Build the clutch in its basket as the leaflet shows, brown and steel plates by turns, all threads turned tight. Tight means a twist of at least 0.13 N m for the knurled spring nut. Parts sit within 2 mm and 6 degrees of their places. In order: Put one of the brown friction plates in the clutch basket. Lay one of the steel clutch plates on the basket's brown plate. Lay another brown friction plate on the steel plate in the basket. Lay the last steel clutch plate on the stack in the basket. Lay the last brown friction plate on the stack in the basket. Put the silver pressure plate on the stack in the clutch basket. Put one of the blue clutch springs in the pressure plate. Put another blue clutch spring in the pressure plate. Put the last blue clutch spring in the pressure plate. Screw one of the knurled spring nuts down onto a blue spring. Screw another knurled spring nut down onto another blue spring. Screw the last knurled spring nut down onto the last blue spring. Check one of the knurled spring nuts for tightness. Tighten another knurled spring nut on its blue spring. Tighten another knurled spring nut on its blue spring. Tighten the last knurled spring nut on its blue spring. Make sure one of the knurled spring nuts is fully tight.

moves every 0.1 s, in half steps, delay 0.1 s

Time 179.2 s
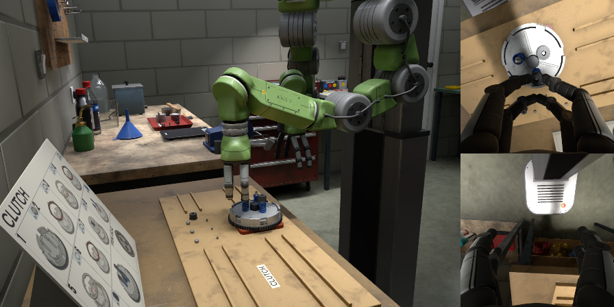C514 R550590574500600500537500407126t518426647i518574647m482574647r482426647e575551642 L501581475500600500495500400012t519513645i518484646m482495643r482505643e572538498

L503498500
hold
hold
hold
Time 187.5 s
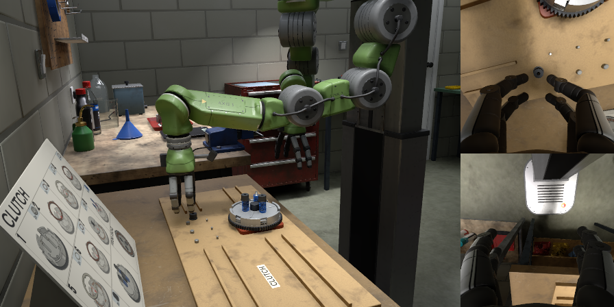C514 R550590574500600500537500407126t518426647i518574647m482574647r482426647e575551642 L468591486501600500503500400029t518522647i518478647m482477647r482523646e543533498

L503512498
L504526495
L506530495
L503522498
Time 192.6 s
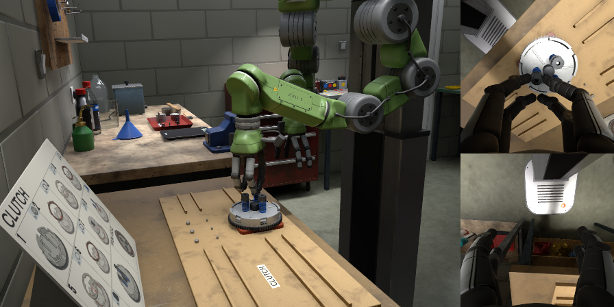C514 R550590574500600500537500407126t518426647i518574647m482574647r482426647e575550643 L509580484500600500450500414015t518514646i518483647m482491644r482508644e581539503

L517500510500616500500t500493498i500510497m500503499r500497499e516504505
L519500506500616500500t500492497i500511497m500504499r500496499e516504505
L520500503500616500500t500491496i500512496m500505498r500496498e518504504
L520502500500614500500t500490496i500513495m500505498r500495498
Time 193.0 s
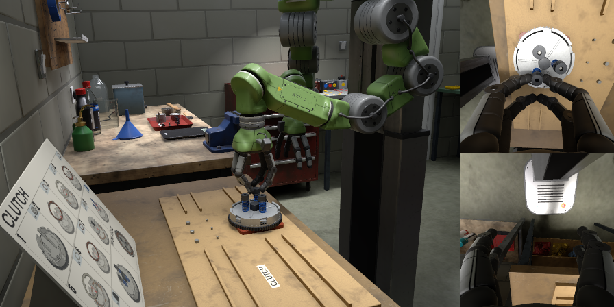C514 R550590574500600500537500407126t518426647i518574647m482574647r482426647e575550643 L512580486500600500403500478014t518515647i518484647m482493644r482507644e584540504

L519502496500614500500
L518500491500608500500t500492497i500509497m500503499r500497499
L512498493502568499500t500497499i500503499m500501499r500499499
L505498496502516499500t500501500i500499500m500499500r500501500
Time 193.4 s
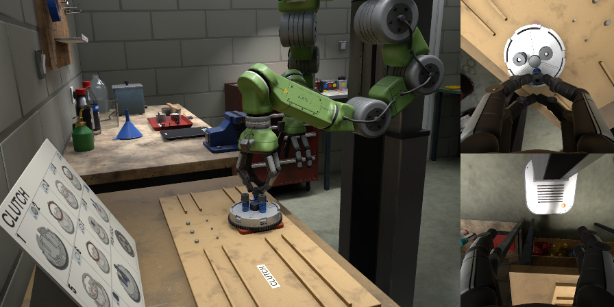C514 R550590574500600500537500407126t518426647i518574647m482574647r482426647e575550643 L516580486499600500416500555014t518515647i518485646m482493644r482506644e586543504

L497498502500456500500t500501500i500498500m500498500r500502500
L491498504500412500500t500501500i500498500m500498500r500502500
L486498505500392500500t500501499i500497500m500497500r500503500
L484498502500386500500t500503499i500496500m500496500r500504500
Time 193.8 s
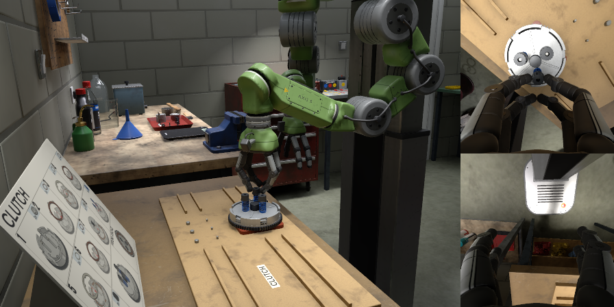C514 R550590574500600500537500407126t518426647i518574647m482574647r482426647e575550643 L515580486500600500407500537018t518518647i518483647m482492644r482508644e586541504

L483500497500386500500t500503499i500497500
L484500495500386500500t500497500i500503500m500497503r500503503e485490496
L484498492500388500500i500505500e485498496
L487500489500388500500r500500502e486500495
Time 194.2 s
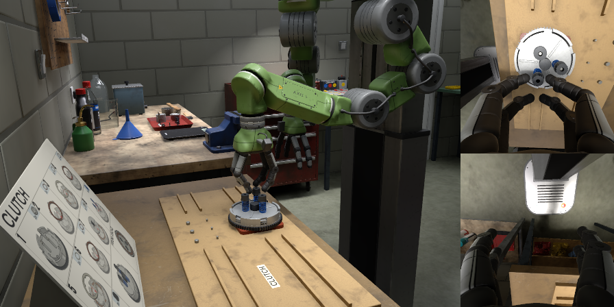C514 R550590574500600500537500407126t518426647i518574647m482574647r482426647e575551643 L512580486500600500409500459023t518520646i518480647m482488644r482512644e584537503

L491498487500388500500t500495500i500505500m500501501r500499501e488498494
L492500486500394500500t500499500i500503499m500502500r500498500e492496496
L496500491500434500500t500495498i500508497m500507497r500494497
L500502497500484500500t500493496i500513494m500511495r500489495
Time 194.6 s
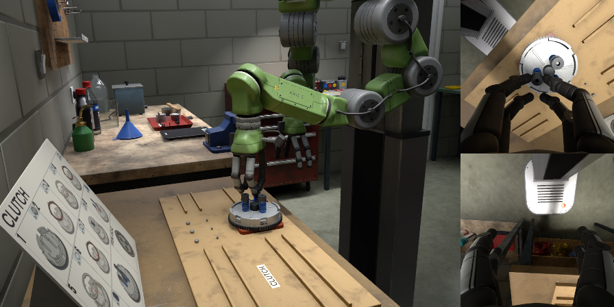C514 R550590574500600500537500407126t518426647i518574647m482574647r482426647e575551643 L509580484500600500464500407016t518515647i518483647m482487647r482512647e581537503

L503502508500544500500t500492497i500515494m500511495r500489495
L507500512498588501500t500492497i500515494m500508497r500492497
L509500513500610503500i500514495
L514500512500614500500
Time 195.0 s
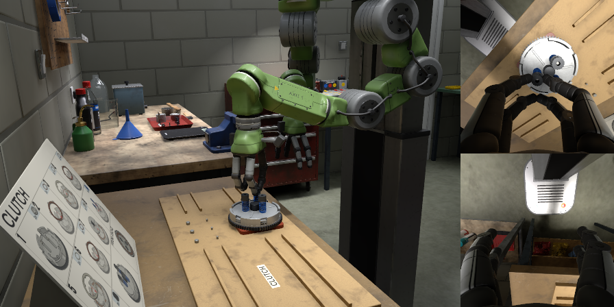C514 R550590574500600500537500407126t518426647i518574647m482574647r482426647e575550643 L510580484500600500447500415014t519515646i518485646m482494644r482506644e582538503

L514500509500612500500e511508505
L516500508500612500500e515500504
L518500504500614500500e515500504
L520500500500614500500
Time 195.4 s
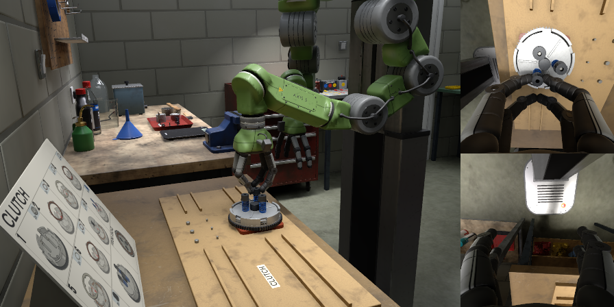C514 R550590574500600500537500407126t518426647i518574647m482574647r482426647e575550643 L512580486499600500402499479014t519515646i518485646m482494644r482506644e584540504

L519500496500614500500
L516500495500604500500t500493498i500509497m500505498r500495498
L512498496499566498500t500497499i500503499m500502499r500498499
Lt500501500i500499500m500499500r500501500
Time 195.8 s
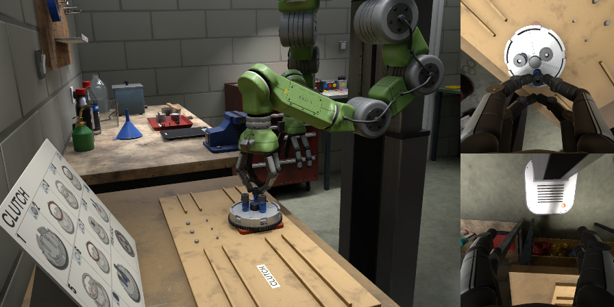C514 R550590574500600500537500407126t518426647i518574647m482574647r482426647e575550643 L516580486499600500416499555014t519516646i518486646m482494644r482506644e586543504

L503498500500502500500i500499500m500499500
Lt500501500i500498500m500498500r500502500
Lt500502500i500498500m500498500r500503500
Lt500504499i500496499m500496500r500504500
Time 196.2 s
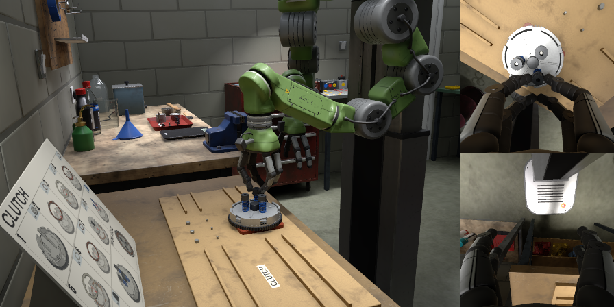C514 R550590574500600500537500407126t518426647i518574647m482574647r482426647e575550643 L516580485499600500423500563018t519518647i518484647m482492644r482507644e586544504

Li500497500
Lt500501500m500493501r500507501
L500500500500492500500m500493501r500508501
L494498505502454499500m500493502r500507502
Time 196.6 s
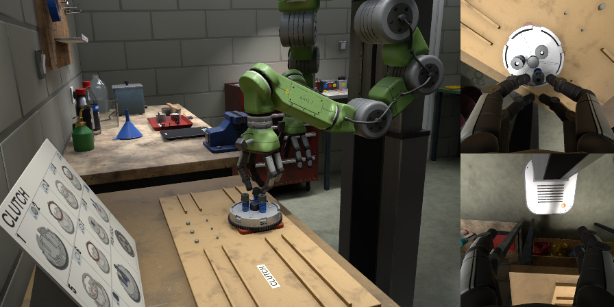C514 R550590574500600500537500407126t518426647i518574647m482574647r482426647e575550643 L516580485499600500422500563024t519521646i518481646m482488645r482512644e586543504

L488498507502414499500i500499500r500505501
L484498505500392500500m500497501r500503501
L484498502500388500500
L484498499500388500500
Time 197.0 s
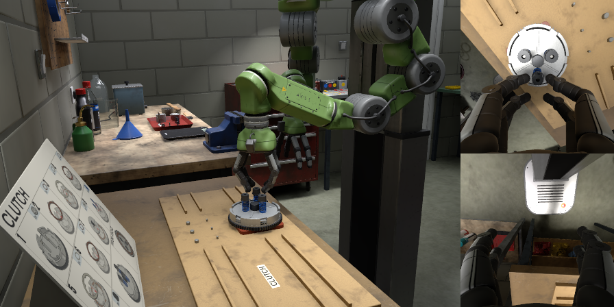C514 R550590574500600500537500407126t518426647i518574647m482574647r482426647e575550643 L514580486500600500402500518024t519521647i518480646m482481646r482519646e585540504

L485500496500388500500t500497500i500503500m500502500r500498500e486490498
L486500491500386500500t500495500i500505500m500505500r500496500e484502495
L486500488500386500500t500495500e485500496
L489498485500386500500t500495500i500505500m500505500r500496500e486496495
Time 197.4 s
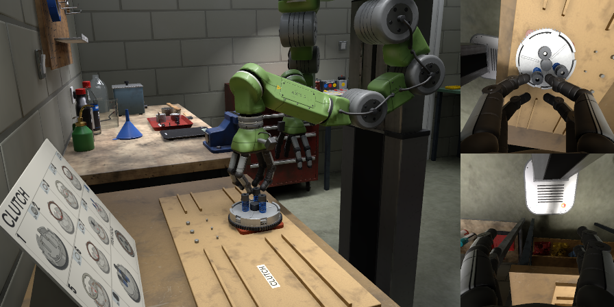C514 R550590574500600500537500407126t518426647i518574647m482574647r482426647e575551643 L511580486500600500419500442020t519518647i518482646m482482646r482518646e583537503

L492498486500394500500t500496500i500499500m500504500r500496500e492494496
L497500490500434500500t500499500i500503499m500501500r500499500
L500502497500484500500t500496498i500508497m500505498r500496498
L505502506500544500500t500493497i500514495m500509496r500491497
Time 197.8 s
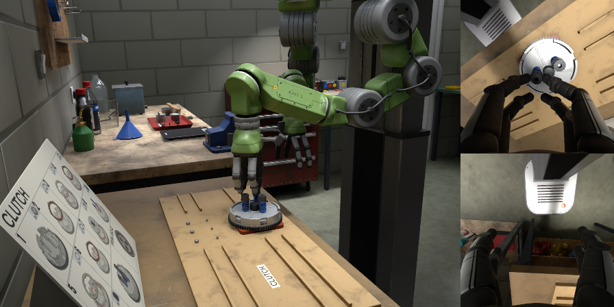C514 R550590574500600500537500407126t518426647i518574647m482574647r482426647e575550643 L509580483500600501474500403017t519515647i518482647m482487646r482514646e581536502

L508500514498588501500t500491496i500516494m500511495r500489496
L511500515498608501500r500492497
L514500512500612500500t500490496m500506498r500494498
L516500508500614500500m500505498r500495498e512510503
